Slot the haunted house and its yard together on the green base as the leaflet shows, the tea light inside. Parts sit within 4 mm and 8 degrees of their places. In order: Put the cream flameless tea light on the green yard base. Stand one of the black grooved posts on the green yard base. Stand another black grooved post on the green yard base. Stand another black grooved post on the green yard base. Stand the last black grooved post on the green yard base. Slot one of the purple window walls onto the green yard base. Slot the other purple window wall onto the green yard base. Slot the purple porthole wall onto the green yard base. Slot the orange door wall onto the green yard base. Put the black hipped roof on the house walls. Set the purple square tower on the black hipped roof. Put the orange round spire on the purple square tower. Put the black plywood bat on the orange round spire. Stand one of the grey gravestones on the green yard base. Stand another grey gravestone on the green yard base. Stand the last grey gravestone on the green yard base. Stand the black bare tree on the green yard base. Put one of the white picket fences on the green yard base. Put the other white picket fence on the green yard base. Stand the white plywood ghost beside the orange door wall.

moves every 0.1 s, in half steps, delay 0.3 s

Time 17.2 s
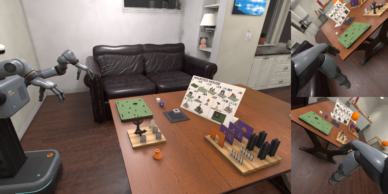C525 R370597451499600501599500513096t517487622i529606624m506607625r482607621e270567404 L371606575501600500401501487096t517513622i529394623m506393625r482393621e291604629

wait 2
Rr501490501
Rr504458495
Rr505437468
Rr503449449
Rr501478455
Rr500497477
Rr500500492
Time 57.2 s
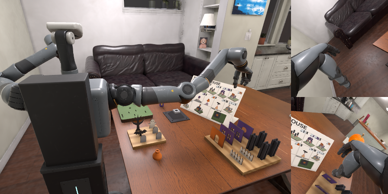C525 R645583470504600502589496545056t517510624i527583625m506583625r487540567e549576424 L359574531500600501518501402096t517513622i529394623m506393625r482393621e308573449

R496498510 B489502491
R496500510 L494504506
hold
hold
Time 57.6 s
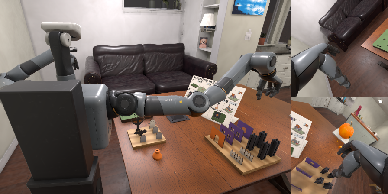C525 R653583434504600502593496535056t517510624i527583625m506583625r487540567e553576398 L375573522500600501507501400096t517513622i529394623m506393625r482393621e316573447

hold
hold
hold
hold
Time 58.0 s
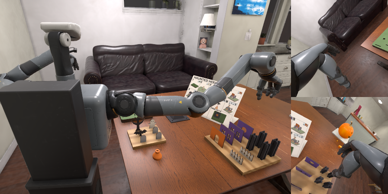C525 R652583435504600501593496536056t517510624i527583625m506583625r487540567e553577397 L374574523500600501507501400096t517513622i529394623m506393625r482393621e315573446

hold
L500500500
hold
R498506496t500505500i500496500m500495500 B500500500
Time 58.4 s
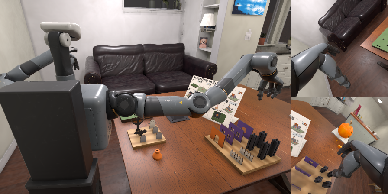C525 R653583434504600501594496535056t517510624i527583625m506583625r487540567e553577396 L374574522500600501507501400096t517513622i529394623m506393625r482393621e316573446

R496516494
R494532490i500496500
R495546486t501508500i500496500m500496499r500500499
R493564480500502500500t500501500i500499500m500500499r500499500
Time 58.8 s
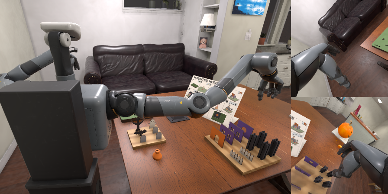C525 R652584433504600501594496535055t517511624i527582625m506582625r487540567e553577396 L375574522500600501507501400096t517513622i529394623m506393625r482393621e316573447

R491580480m500501500r500499500
R491592482r500500501
R493596486
R494592490e481552477
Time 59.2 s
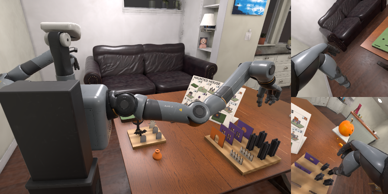C525 R651593430505600501594495534043t517518624i526577625m506577624r487540566e552586391 L375574523500600501507501400096t517513622i529394623m506393625r482393621e316573447

R496586496e483540481
R498576498500502502500
R498564502
R498552504
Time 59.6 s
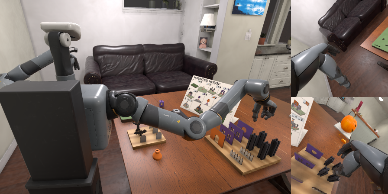C525 R649613427505600501594495534046t517515624i526578625m506578625r487540567e549600385 L375574523500600501507501400096t517513622i529394623m506393625r482393621e316573447

R500538506
R500526504
hold
R500502500
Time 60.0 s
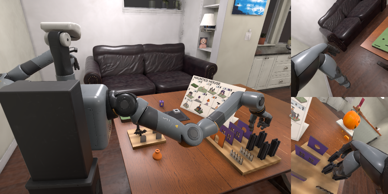C525 R649627427504600501594496533046t517515624i526578625m506578625r487540567e546606384 L375574523500600501507501400096t517513622i529394623m506393625r482393621e316573447

hold
hold
hold
R500500498
hold
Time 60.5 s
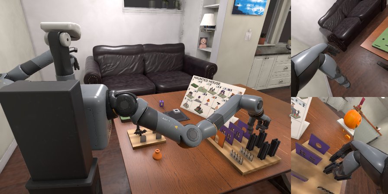C525 R649631428504600501594496533046t517515624i526578625m506578625r487540567e545607385 L375574522500600501507501400096t517513622i529394623m506393625r482393621e316573447

hold
R500500500
hold
R500500500t500503500i500497500m500497500
R500506494500500498500t500504500m500498500r500500499
R500516490t501516497i499492498m500492498r500500497
R500526492t500502500i500498500m500499500r500500499
R500534498t501511498i499493499m500494499r500500499
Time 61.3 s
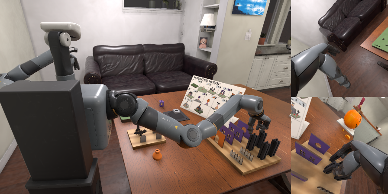C525 R649631427504600501594496533045t517516624i526578625m506578625r487540567e545607385 L375574523500600501507501400096t517513622i529394623m506393625r482393621e316573447

R500538500t500494501i500502501m500501501r500500501
R500536500r500500501
R500520500
hold
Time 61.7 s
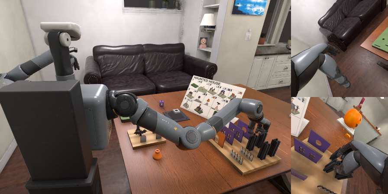C525 R649636426504600501594496533031t517525623i526572624m506573624r487540565e544610384 L375574522500600501507501400096t517513622i529394623m506393625r482393621e316573447

hold
Rt500503500i500496500m500497500
Rt500505500i499494500m500495500
R500502500i499494500m500495500
Rt500504500i499494500m500495500
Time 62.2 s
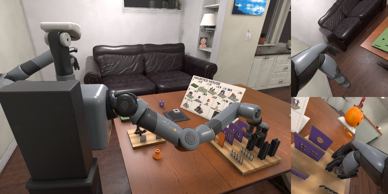C525 R649641426504600501594496533037t517520623i526574625m506574625r487540566e543611384 L375574522500600501507501400096t517513622i529394623m506393625r482393621e316573447

Rt500503500i499494500m500495500
Rt500503500i499493500m500495500
Rt500499500i500499499m500495500
Rt500507499i500495499m500497499
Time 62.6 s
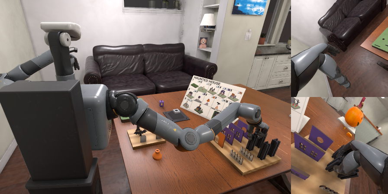C525 R649641426504600501594496533026t517525623i525567625m506568625r487540566e543611384 L375574522500600501507501400096t517513622i529394623m506393625r482393621e316573447

Rt502522494i499489496m500492496r500500498
Rt504535487i499483494m500487493r500500497
Rt504536484i498481492m500485492
Rt503529489i499484494m500488495r500500497
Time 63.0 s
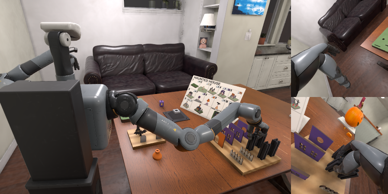C525 R649641426505600501594495533023t517524624i525564625m506564625r487540566e543611384 L375574522500600501507501400096t517513622i529394623m506393625r482393621e316573447

Rt503524492i499486495m500490496r500500497
hold
Rr500500497
R500496500
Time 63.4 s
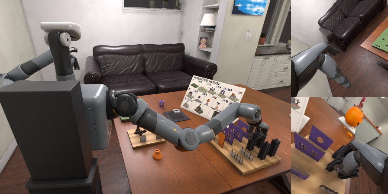C525 R649641426504600501594496533019t516528623i525563625m506563624r487540563e543611384 L375574523500600501507501400096t517513622i529394623m506393625r482393621e316573447

R500484500
R500468500r500501498
R498450498
R498434498
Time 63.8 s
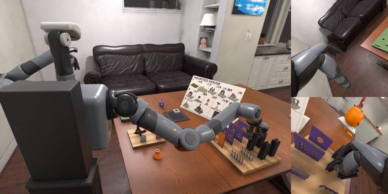C525 R649641426504600501594496533020t516527623i525563625m506563624r487540559e543611384 L375574523500600501507501400096t517513622i529394623m506393625r482393621e316573447

R500416500r500501499
R498408502500498500500t504526491i499485495m500489495
R487418511500490500500
R473438523500482500500t504527491i499484495r500501499
